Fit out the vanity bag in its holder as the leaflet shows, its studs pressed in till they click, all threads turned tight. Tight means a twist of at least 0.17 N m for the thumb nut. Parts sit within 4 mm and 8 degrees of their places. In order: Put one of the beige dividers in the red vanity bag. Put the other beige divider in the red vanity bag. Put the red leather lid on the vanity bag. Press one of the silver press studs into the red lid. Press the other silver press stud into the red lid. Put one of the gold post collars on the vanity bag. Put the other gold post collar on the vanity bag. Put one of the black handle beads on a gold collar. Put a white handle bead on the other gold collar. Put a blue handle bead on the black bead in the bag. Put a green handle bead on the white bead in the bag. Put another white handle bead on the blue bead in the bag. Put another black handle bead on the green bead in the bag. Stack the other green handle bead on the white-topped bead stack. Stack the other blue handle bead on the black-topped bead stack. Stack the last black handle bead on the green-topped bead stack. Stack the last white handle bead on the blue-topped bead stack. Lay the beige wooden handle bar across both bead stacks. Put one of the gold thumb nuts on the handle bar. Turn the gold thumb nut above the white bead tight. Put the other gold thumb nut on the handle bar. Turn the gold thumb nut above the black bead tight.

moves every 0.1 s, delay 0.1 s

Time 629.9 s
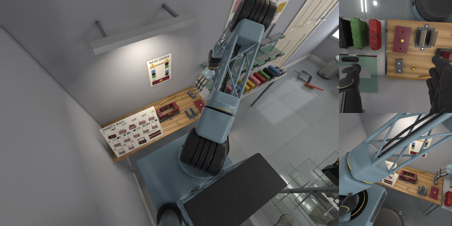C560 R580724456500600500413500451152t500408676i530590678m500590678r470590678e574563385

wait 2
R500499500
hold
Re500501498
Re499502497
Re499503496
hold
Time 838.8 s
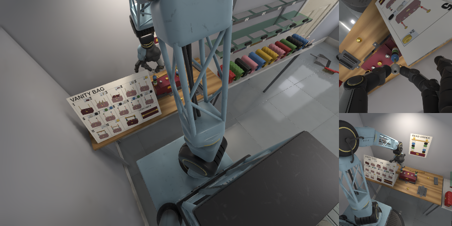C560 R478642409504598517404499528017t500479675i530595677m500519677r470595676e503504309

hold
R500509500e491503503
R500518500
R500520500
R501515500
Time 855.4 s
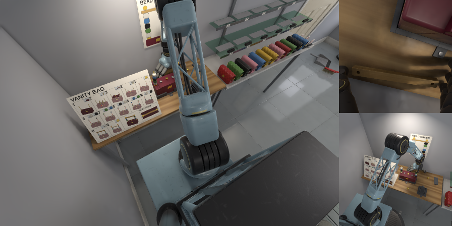C560 R498696458499600502426501432152t500388664i530616662m500617661r470615664e504543376

Rr500496503
Rt500504502r500494504
Rr500493504
Rt500503501r500493504
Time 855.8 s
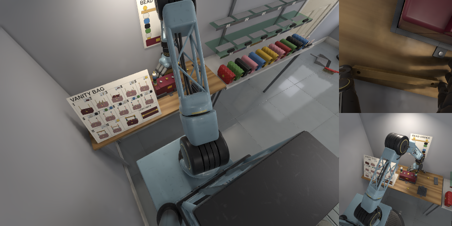C560 R498696458499600502426501432152t500393668i530616662m500617661r470612666e504543376

R501500500t500505502
R504500501t500506504r500494504
R507500503
R510500505r500493505
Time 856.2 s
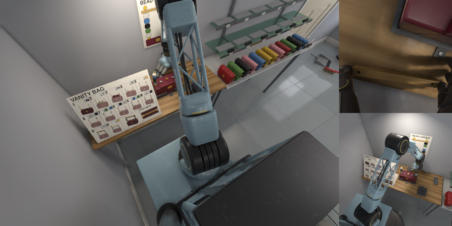C560 R499696458499600502426501432152t500394668i530616662m500617661r470611667e505543377

R511501506r500492505
R512501506e502504504
R512501506e502504504
R510501505e504503504
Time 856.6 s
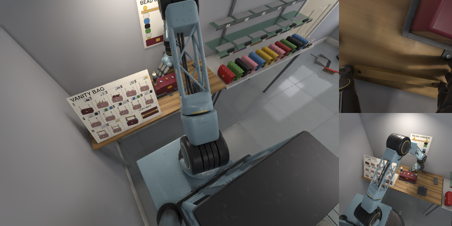C560 R503696460499600503427501432152t500396669i530616662m500617661r470612666e506544378

R508501504e505503503
R505501502e503502502
Re501501502
hold
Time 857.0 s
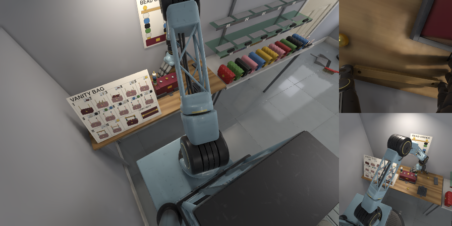C560 R506696462499600503427501432152t500396669i530616662m500617661r470612666e508544379

hold
Rt500503502m500501500r500494504
R500500500t500501500m500501500r500498501
Rt500499500r500501500
R500499500
Rt500499499r500501499
R499497500t500500499m500500499
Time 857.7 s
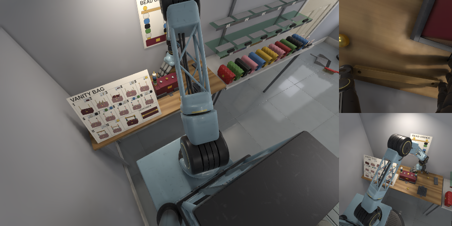C560 R507696462499600502426501432152t500393669i530616662m500619660r470613666e508545379

R499491500t500497497r500502498
R500482500t500492493i500501499r500504495
R501470498500501500500t500487489i500502499r500506494
R502461496500502500500t500487488i500502498r500506494
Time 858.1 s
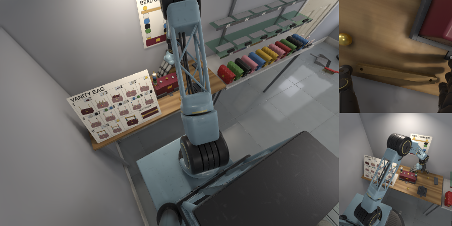C560 R506692462499600503426501432152t500392667i530616662m500617661r470615664e508543377

R504455494t500491492i500502498m500502499r500504497
R505454492r500501499
R505463492500499500500
R504475493
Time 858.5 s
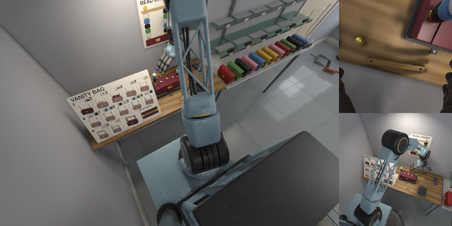C560 R508672459499600503425501433152t500381656i530618660m500619660r470619660e511530365

R503488496499499499500
hold
hold
hold
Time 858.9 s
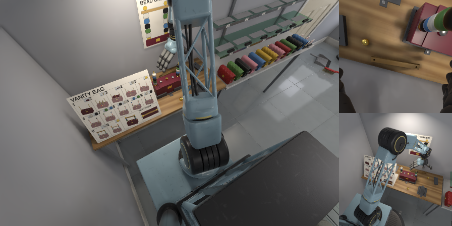C560 R509668458499600503426501432152t500380656i530618660m500619660r470619660e512529364

hold
Rt500504503i500502499m500496503
Rt500512511m500487510r500502499
Rt500521516i500505497m500478515r500503499
Rt500524517i500501500m500476515r500505497
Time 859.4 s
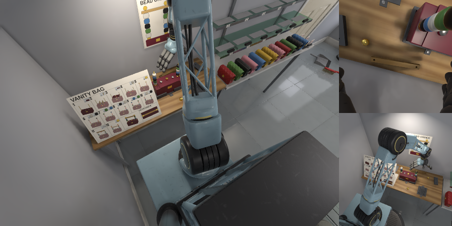C560 R509668458499600503426501432152t500385661i530620659m500612665r470620659e511529364

Ri500500501m500482510
Ri500500501r500503499
Ri500501500r500501500
Ri500503498r500501500
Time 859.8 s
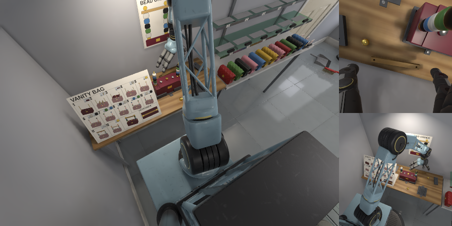C560 R509668458499600503426501432152t500405675i530622659m500592678r470625656e511529364

R500500499500501500500t500503501m500497501
R501498497500506501500t500506500m500494500
R502497494499514501500
R505496488499523501500t500504500m500496500e491496491
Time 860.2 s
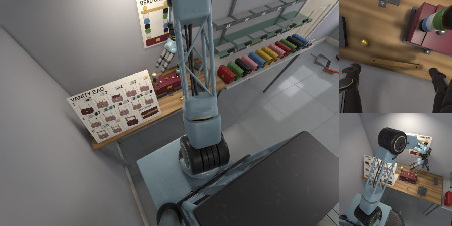C560 R509667457499600502422501437152t500411676i530625657m500586678r470625657e511528363

R506496484499531501500t500504500m500496500
R506495481499535501500t500504500m500496500
R507495480499537501500t500503500m500499500
R508497480498537501500t500502501i500498501m500495501r500499501
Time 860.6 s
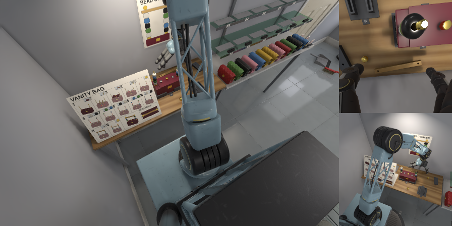C560 R511665451498600502404499471143t500415676i530625657m500582678r470625657e508526359

R507497480498537501500t500499500i500499500m500499500r500499500
R507496482498537501500t500501500m500498500e488494488
R507496483498537501500t500506501i500498502m500491502r500498502
R504497486498536500500t500500499i500502499m500501500r500503497
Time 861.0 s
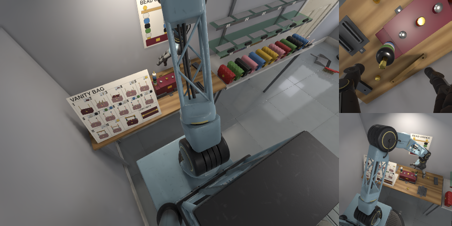C560 R514664443497600501404497526140t500416676i530623658m500579679r470622660e504522353

R503497489498536500500t500500499i500501500r500503497
R501497492498537500500i500502499m500505498r500505496
R500496494497537500500
R499497497497537500500e482505498
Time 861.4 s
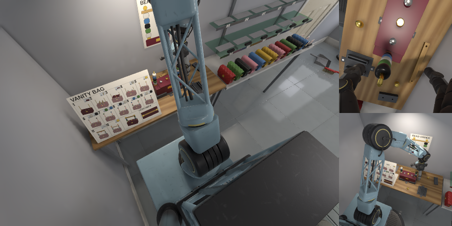C560 R516663438496600500431497572139t500418676i530625657m500579679r470620661e500521349

R498497498497536500500m500501500
R497498498498536500500
R498498500498537500500
R499499501497537499500e480510502
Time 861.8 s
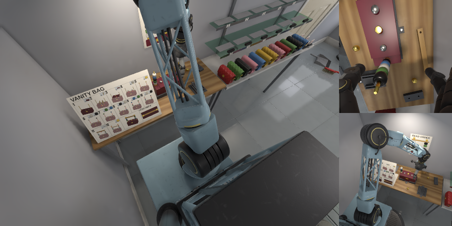C560 R515662437496600499478500598140t500418676i530624658m500581678r470623658e493523348

R499500503497537499500
R498502505497537499500
R500504507497537500500
R501506509497536499500e481518512
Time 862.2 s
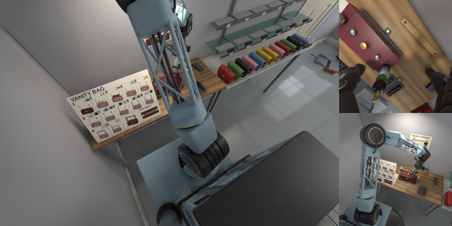C560 R514661438495600497532504594140t500417676i530624658m500581678r470623658e485527350

R502507508497536499500e480520513
R502509508497537499500
R502510508497537499500
R502512508497536498500
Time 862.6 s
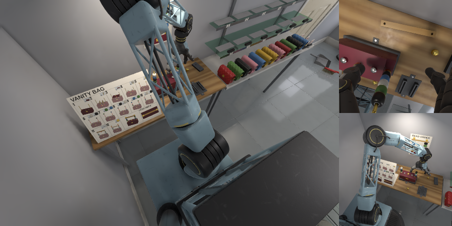C560 R515664441494600495577508564140t500417676i530624658m500581678r470624658e477536355

R501512507497536498500
R500513508497537498500e482525513
R501513509497537497500e482527513
R499513510496537497500e484529514
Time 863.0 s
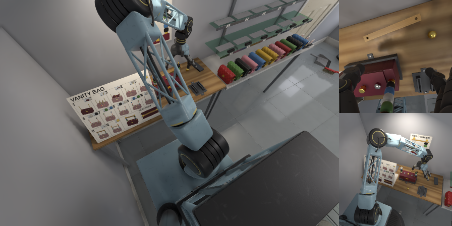C560 R515670445494600493599507508140t500417676i530624658m500581678r470624658e468548362

R499513512496536497500e486529515
R499515514496535496500e487530516
R497517514496533496500e489531516
R497518512497527497500e492528514
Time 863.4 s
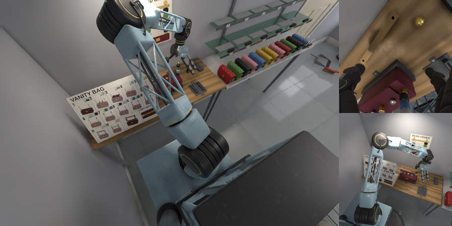C560 R515675449494599490592502462140t500417676i530624658m500581678r470624658e464557367

R498519508498519498500
R498519505499511499500
R499518502500506499500
R499511501
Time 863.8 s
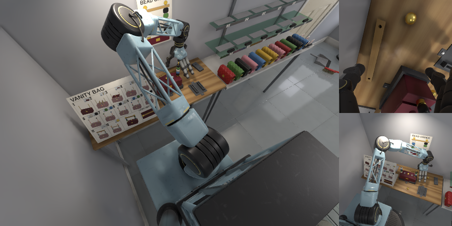C560 R514684453494599488576496435140t500417676i530624658m500581678r470624658e462568373

R500503500
hold
hold
hold
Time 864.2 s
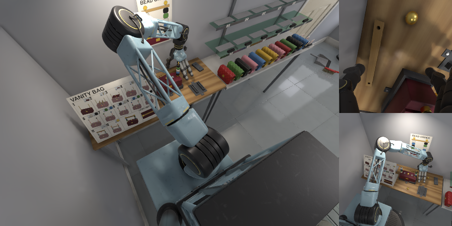C560 R514686453495599488575496434140t500417676i530624658m500581678r470624658e461569373

Re509490501
Re519479501
Re524475501
Re525477501
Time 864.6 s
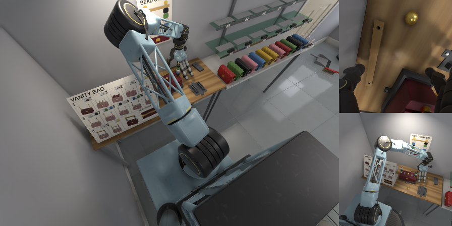C560 R514686453495599488575496434140t500417676i530624658m500581678r470624658e467562373

Re525478501
Re525479501
Re526481502
R500500500e526483502
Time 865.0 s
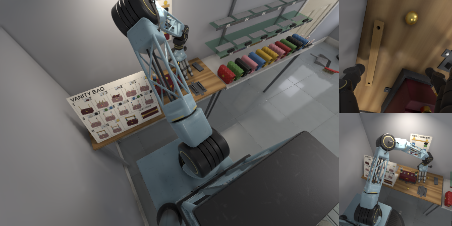C560 R514686453495599488575496434140t500417676i530624658m500581678r470624658e478553373

Re526484502
Re526485502
Re526487502
Re526488502
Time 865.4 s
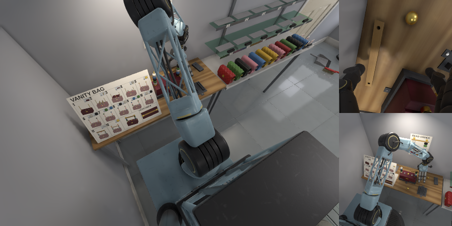C560 R514686453495599488575496434140t500417676i530624658m500581678r470624658e489547374

Re526489502
Re526491502
Re525492502
Re525493502
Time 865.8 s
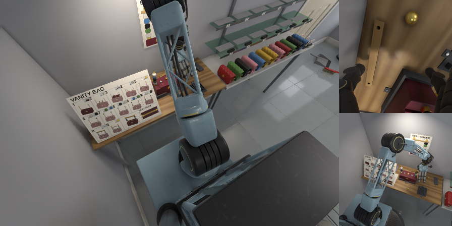C560 R514686453495599488575496434140t500417676i530624658m500581678r470624658e499543375

Re525493502
Re525494502
Re525495502
hold
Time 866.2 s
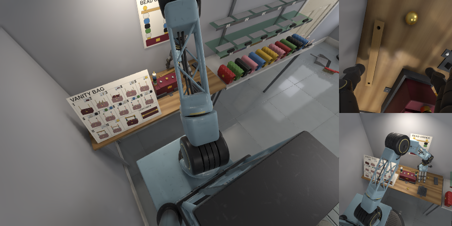C560 R514686453495599488575496435140t500417676i530624658m500581678r470624658e510540375

hold
hold
hold
hold
R500507503
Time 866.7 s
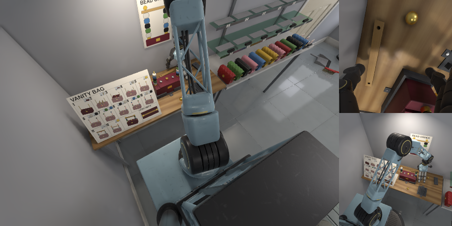C560 R514686453495599488575496434140t500417676i530624658m500581678r470624658e511540375

R500513506500500501500
R500518506
R501516502
R500509500
